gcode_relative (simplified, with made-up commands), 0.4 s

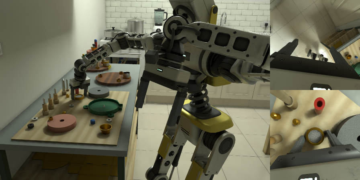R 403 -569 25, 6 -25 -97, -96 -27 0, 75. L 396 281 311, 30 6 -95, 21 -98 0, 110. Base. Camera 676 720 575, -42 -83 -37, -89 45 2

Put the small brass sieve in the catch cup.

T1 G91 G1 X0.3 Y-0.1 Z-0.3 A0.3 B-0.3 C0.0 S48.2
